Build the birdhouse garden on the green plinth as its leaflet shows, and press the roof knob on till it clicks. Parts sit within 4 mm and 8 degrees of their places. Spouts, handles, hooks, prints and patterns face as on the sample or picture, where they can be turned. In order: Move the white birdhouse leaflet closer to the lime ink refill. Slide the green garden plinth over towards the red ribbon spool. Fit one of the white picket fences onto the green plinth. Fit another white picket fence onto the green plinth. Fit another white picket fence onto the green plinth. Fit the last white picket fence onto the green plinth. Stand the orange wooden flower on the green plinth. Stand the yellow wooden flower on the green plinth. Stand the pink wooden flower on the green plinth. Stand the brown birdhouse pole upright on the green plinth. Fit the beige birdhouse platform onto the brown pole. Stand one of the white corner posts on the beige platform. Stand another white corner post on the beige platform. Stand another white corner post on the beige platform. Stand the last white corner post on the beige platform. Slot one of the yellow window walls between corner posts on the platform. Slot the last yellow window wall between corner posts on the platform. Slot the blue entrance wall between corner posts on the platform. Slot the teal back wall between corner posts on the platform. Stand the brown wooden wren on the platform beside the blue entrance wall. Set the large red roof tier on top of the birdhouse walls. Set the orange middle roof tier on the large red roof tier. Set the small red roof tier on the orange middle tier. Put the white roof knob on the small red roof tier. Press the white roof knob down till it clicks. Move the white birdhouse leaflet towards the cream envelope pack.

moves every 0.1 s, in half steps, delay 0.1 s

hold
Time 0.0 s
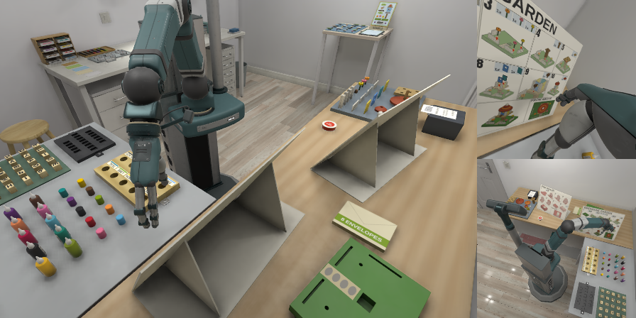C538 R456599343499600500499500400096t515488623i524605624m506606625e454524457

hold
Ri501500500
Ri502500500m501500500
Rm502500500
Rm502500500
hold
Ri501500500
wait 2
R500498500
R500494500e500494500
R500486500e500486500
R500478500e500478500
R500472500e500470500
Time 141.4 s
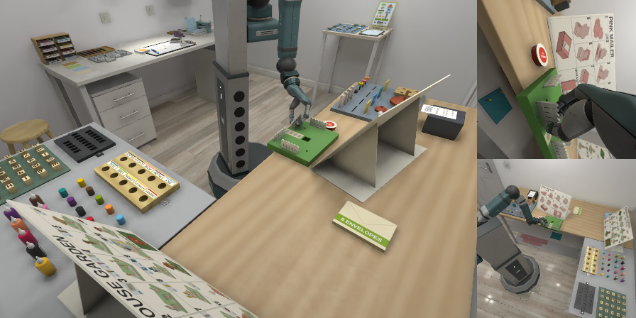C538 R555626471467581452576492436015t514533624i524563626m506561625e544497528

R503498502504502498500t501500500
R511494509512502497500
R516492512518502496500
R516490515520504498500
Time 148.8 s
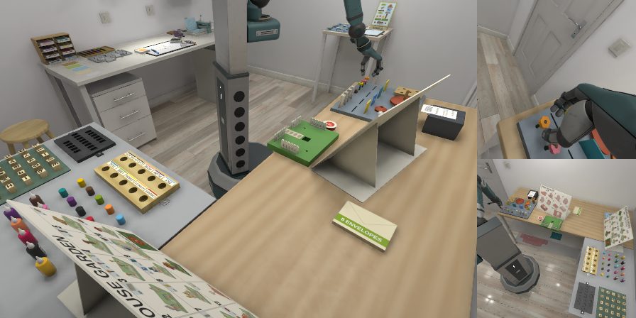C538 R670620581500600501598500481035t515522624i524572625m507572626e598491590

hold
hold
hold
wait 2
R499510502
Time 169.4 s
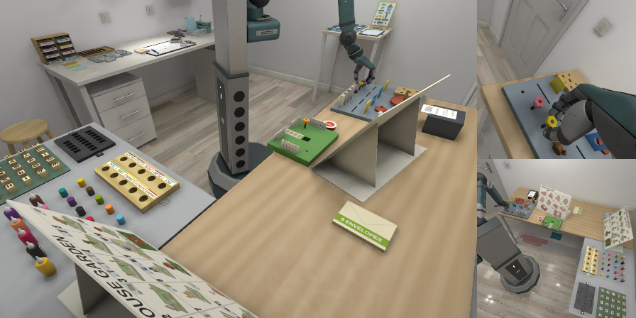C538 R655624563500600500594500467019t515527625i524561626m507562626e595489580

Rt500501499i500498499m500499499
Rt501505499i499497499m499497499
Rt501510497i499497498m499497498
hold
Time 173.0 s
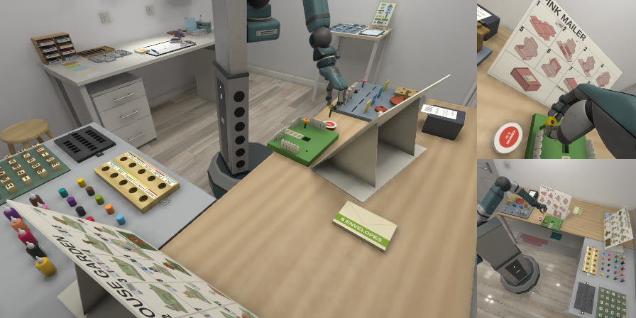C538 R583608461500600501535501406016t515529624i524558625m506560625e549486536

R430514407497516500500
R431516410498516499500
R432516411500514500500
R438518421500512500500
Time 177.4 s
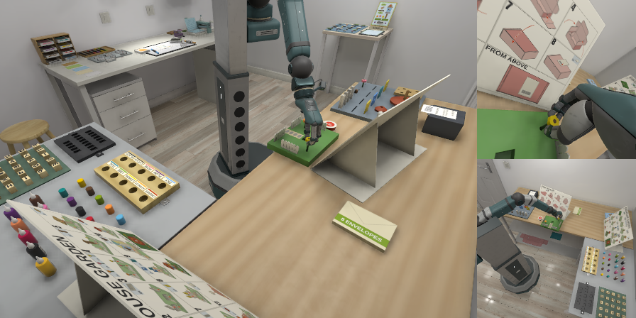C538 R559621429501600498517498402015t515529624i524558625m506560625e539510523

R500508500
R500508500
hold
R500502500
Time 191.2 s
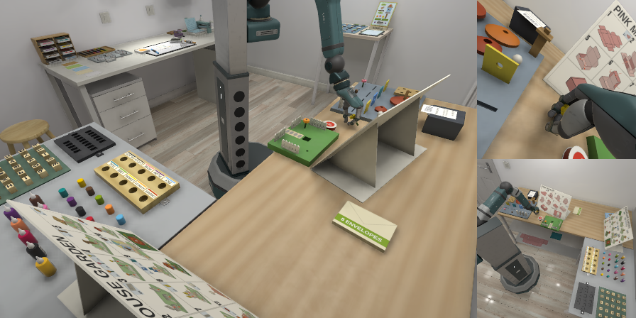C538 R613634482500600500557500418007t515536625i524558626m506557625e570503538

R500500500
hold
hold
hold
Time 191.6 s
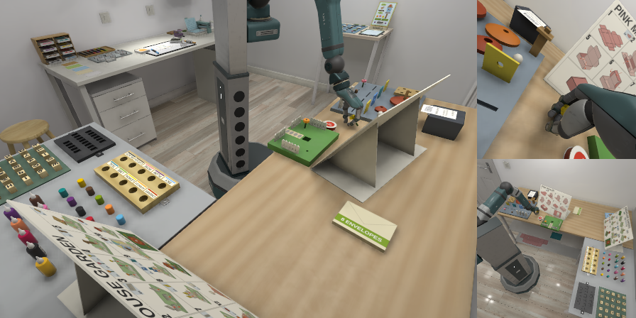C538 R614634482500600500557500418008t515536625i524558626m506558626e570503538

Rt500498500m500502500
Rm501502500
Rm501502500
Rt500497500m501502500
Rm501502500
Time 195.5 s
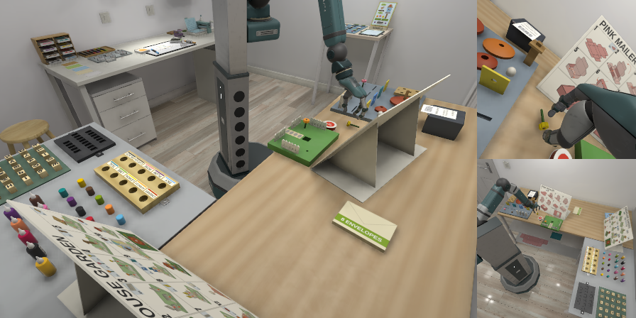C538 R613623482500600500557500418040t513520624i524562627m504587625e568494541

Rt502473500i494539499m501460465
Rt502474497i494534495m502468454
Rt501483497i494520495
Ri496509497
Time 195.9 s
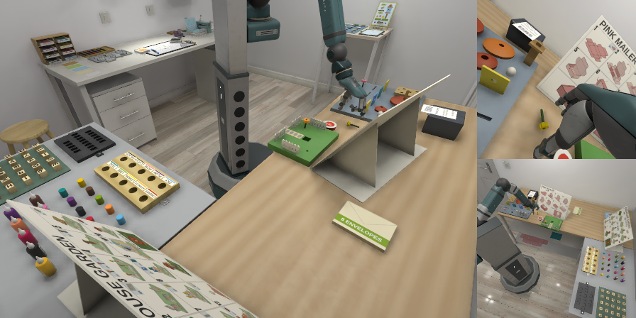C538 R613623482500600500557500418068t515491624i518603625m506545580e568494541

Rm500499495
hold
R497496500501502498500t500515501i499490501
R492492497501508496500t500516502i500489502
R485486493502516491500t500514501i500487501
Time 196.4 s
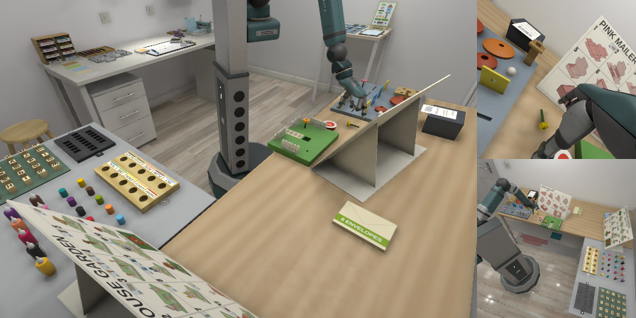C538 R613622482501600500556500417062t515495624i515600625m506544575e568493541

R476478492503522487500t500511500i500488500
R470474489502526481500t500510500i500489500
R466474489503530480500t500511500i500489500
R465474486503532480500t500510500i500488500
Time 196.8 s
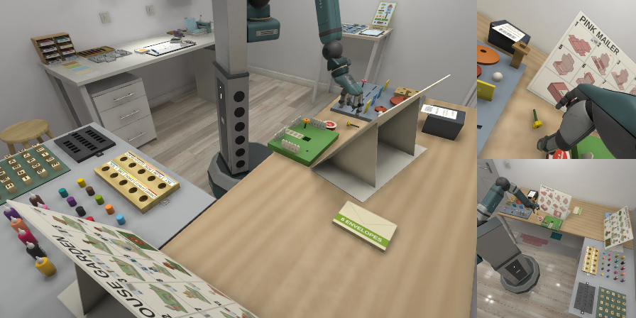C538 R609618481512599501541496409040t515510625i515585625m506544575e564489541

R464476484502532478500t500509500i500488500
R463480486502530478500t500499500i500498500
R463484486503530477500t500504499i500495499m500500498
R463488486503530477500i500498500m500500499
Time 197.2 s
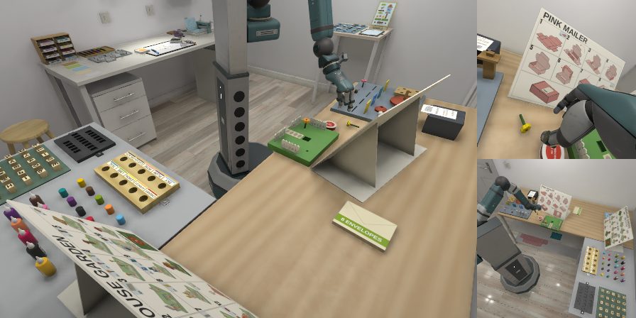C538 R602613477528596498518493402028t515517625i515575626m506544575e559486540

R463490486503530477500t500504500
R463496486503530477500t500501500i500498500
R461500485501530476500t500506499i500493499m500500498
R461504485501528476500t500501500i500498500m500500501
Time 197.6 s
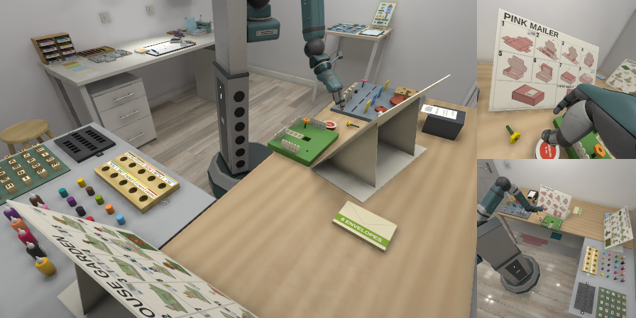C538 R595611474543590492495494400022t515521624i515572625m506544573e555486538

R461506485501528476500i500501500
R463508486501526476500
R464508487502524478500
R473506489501518483500
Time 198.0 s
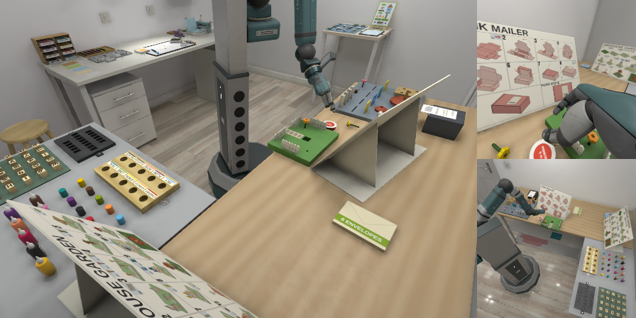C538 R587612471556581483474498404021t515522624i515572625m506544574e552489535

R479504491500514487500
R485504496499510492500
hold
R498500499
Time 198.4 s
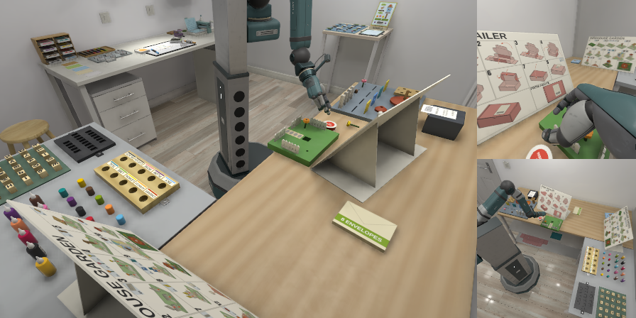C538 R584612469561576477465500406021t515522624i515572625m506544574e550490534

hold
hold
hold
B508500500
B522500501
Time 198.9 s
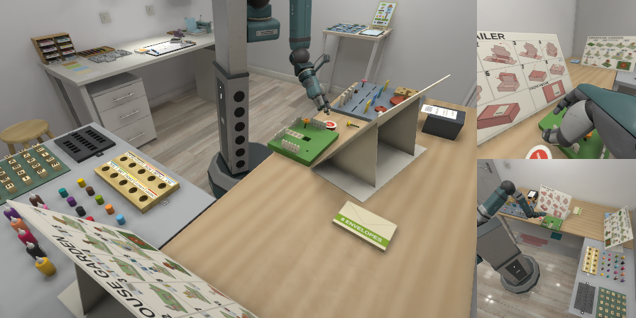C538 R584612469561576477465500406021t515522624i515572625m506544574e551490534

B538500502
B549500502
B553500502
B549500502
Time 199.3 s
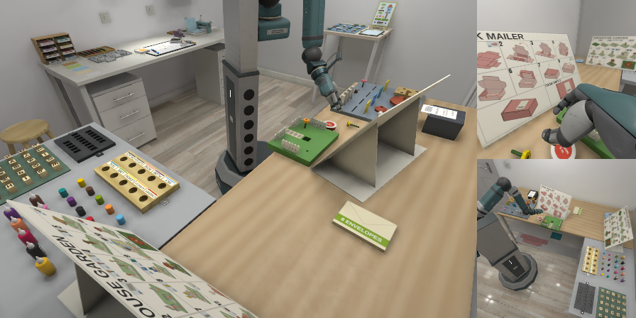C538 R603612477561576478465500406021t515522624i515572625m506544574e569490541

B538500502
B523500501
hold
hold
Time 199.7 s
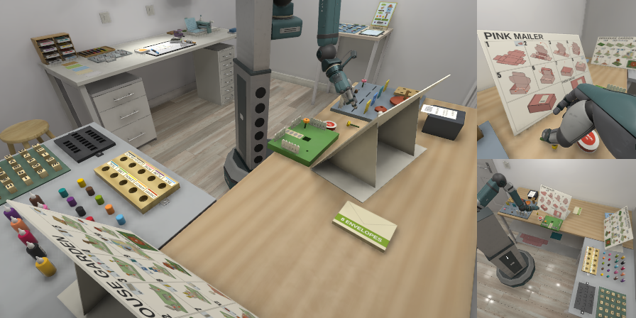C538 R614612481561576478466500406021t515522624i515572625m506544574e580490545

hold
R502500501
hold
hold
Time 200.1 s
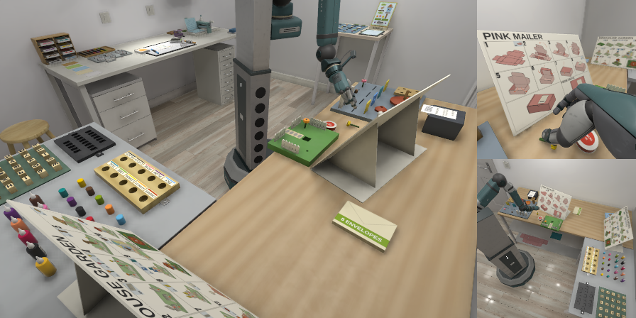C538 R613612481561576478466500406021t515522624i515572625m506544574e579490545

hold
R498516499
R497532500
R496544499
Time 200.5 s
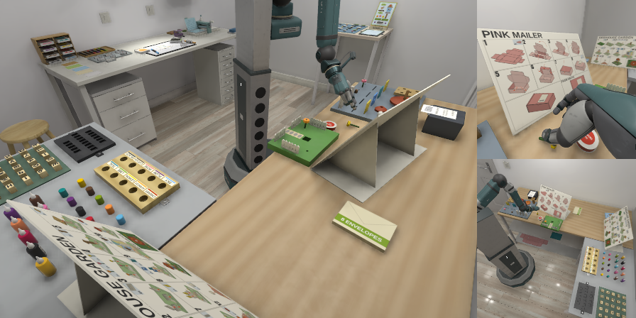C538 R613616480561576478466500406021t515522624i515572625m506544574e580493543

R493548499
R494540501
R497528500502500501500
R498514499
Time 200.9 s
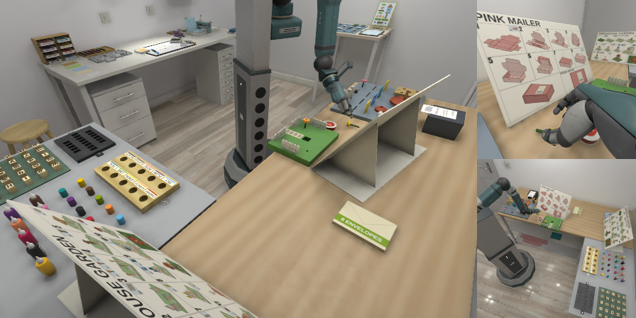C538 R612624480560577478465500406021t515522624i515572625m506544574e580500540

R498508499
hold
hold
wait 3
R500512500500498503500
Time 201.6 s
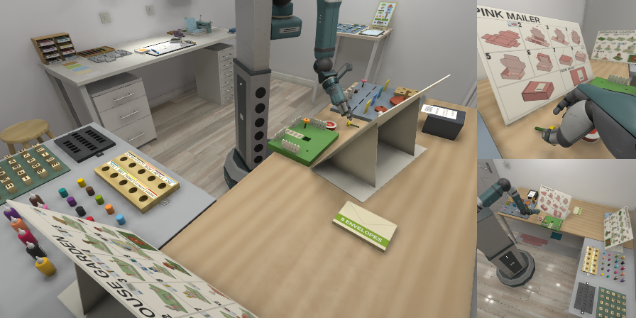C538 R612625480560577478465500406021t515522624i515572625m506544574e580501540

R500524497501496506500
R500534497
R500534497
R500530500
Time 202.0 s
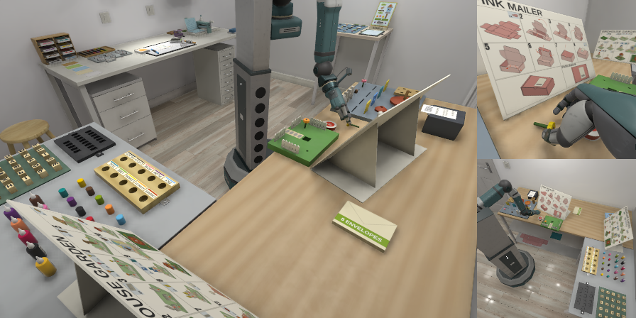C538 R612631480559578479467500406021t515522624i515572625m506544574e581507538

R500520500
R499510502
hold
hold
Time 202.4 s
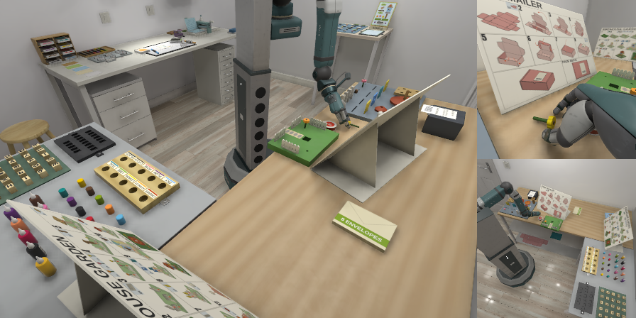C538 R612634480559578479467500406021t515522624i515572625m506544574e581509538

hold
Rt500505500i500496500
hold
Rt500505500
Rt500504500i500496500
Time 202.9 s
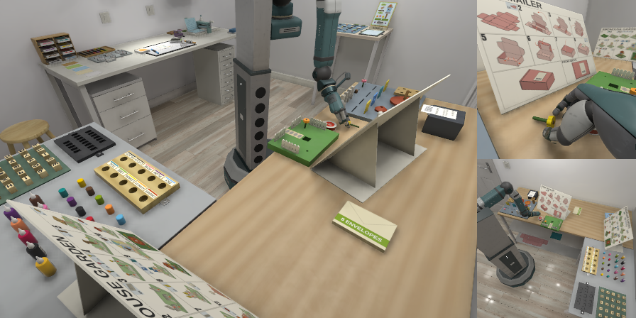C538 R612634480559578479467500406015t515526624i516568625m506544574e581509538

Rt500504500i500496500
Rt500504500i500496500
Rt500504500i500496500
Rt500499500i499500500
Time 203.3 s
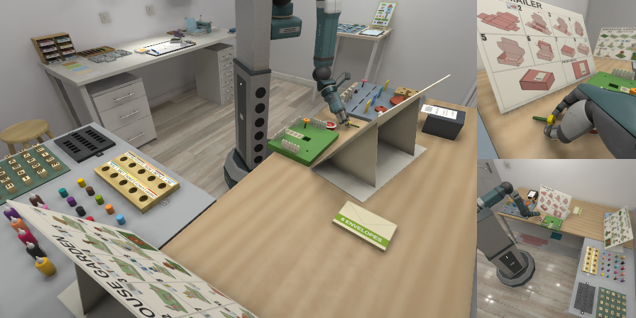C538 R612634480559578479467500406010t515530625i516565626m506544574e581509538

Rt500503499i500496499m500500499
Rt500507498i501493498m500500497
hold
Rt501508498i501493498m500500497
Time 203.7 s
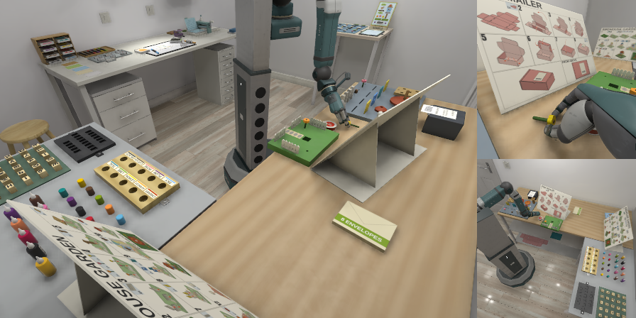C538 R612634480559578479467500406009t515530624i516564625m506544572e581509538

Rm500500497
Rm500500497
Rm500500497
hold
Rm500500497
R500496500
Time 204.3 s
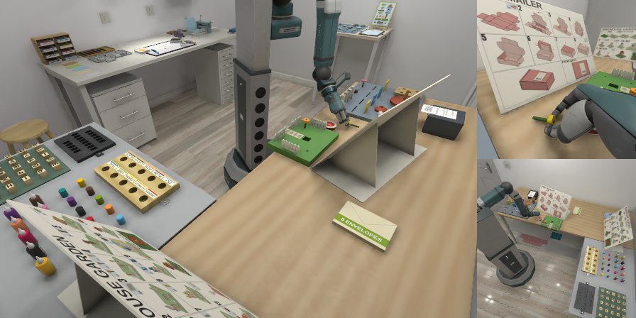C538 R612634480559578479467500406008t515531624i516564625m506544568e581509538

R500490500m500500497
R500480500
R500470500m500501497
R500468500
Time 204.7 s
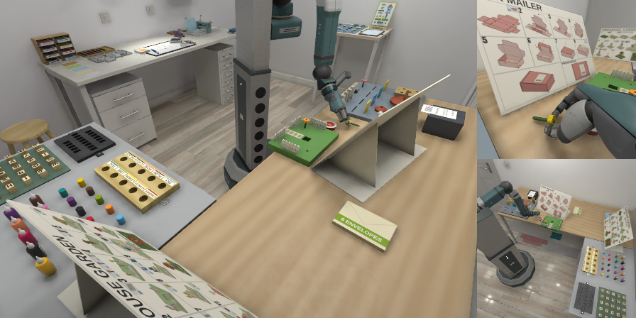C538 R612631480559578479467500406008t515531624i516564625m506544565e581506539

R500472500
R500480500
R500488500
R500494500
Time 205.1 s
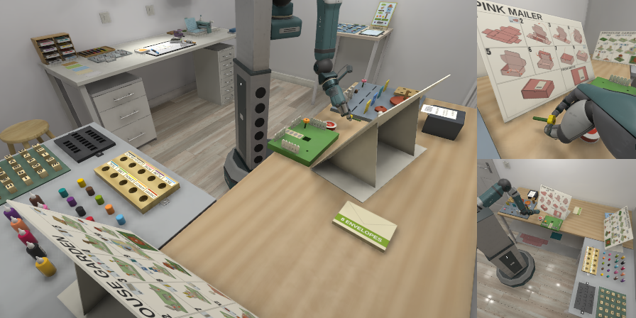C538 R612626480559578479467500406009t515531624i516563625m506545563e580501540

hold
hold
hold
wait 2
R503486500498494506500
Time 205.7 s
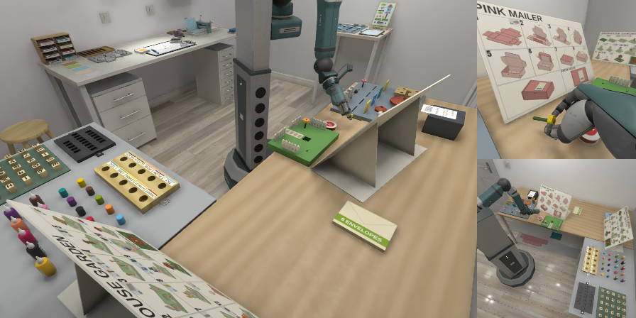C538 R612625480559578479467500406009t515531624i516563625m506545563e580501540

R506472499497488513500
R507468498495482519500
R508474499491478524500
R510476497490476525500
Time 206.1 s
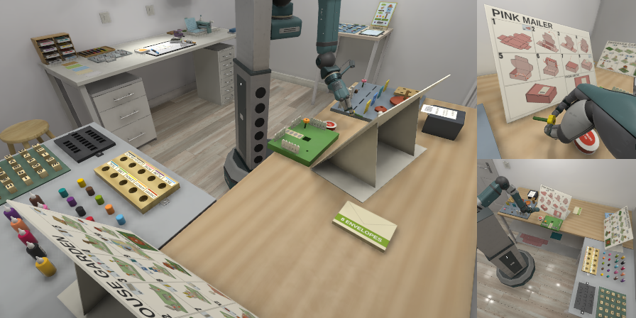C538 R613620480550585482479492403009t515531624i516563625m506545563e580496542

R510478497490476525500
R508480499490476525500
R508482499489474527500
R508482496489474527500
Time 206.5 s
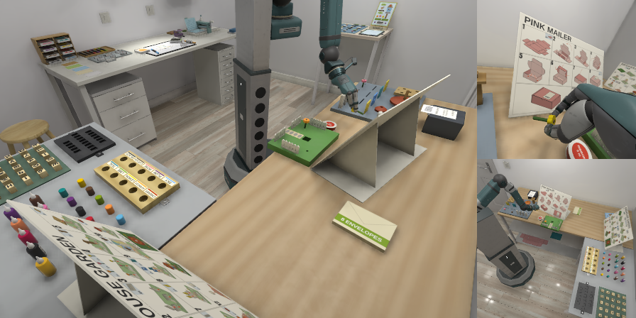C538 R614616479536592483499482402009t515531624i516563625m506545563e580491545

R508484496489476527500
R507484498490476525500
R507484498489476527500
R505486497489476527500
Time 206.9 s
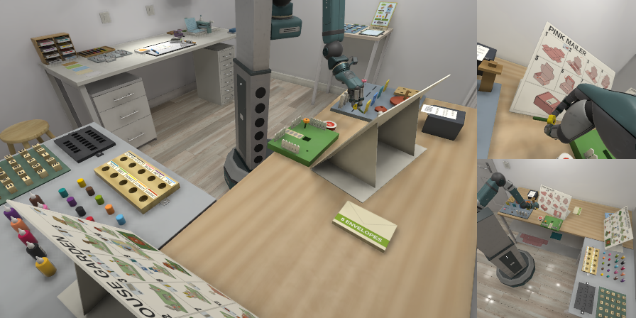C538 R615613478521596481521476405009t515531624i516563625m506545563e581488547

R505488497489476527500
R505488497489476527500
R504490498489476527500
R504492498487476526500
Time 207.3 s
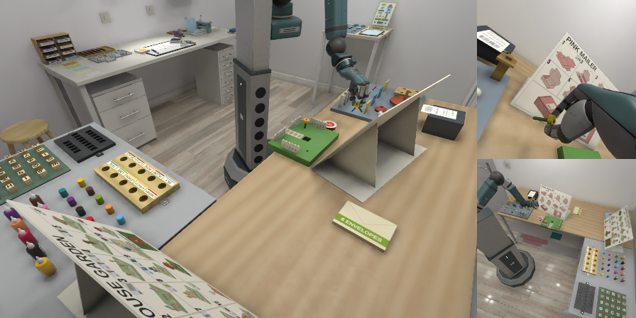C538 R615610477506597475543475413009t515531624i516563625m506545563e581486548

R504492498487476526500
R504494498489476527500
R502496497489476527500
R502498497489476527500
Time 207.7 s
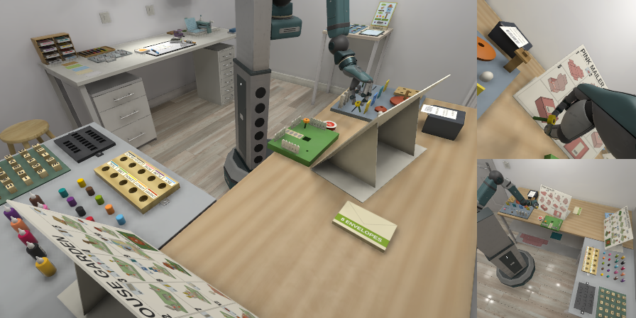C538 R615609477493594467562478425009t515531624i516563625m506545563e582486549

R502498497487476526500
R504500495487476526500
R504502495487476526500
R504502498489476527500
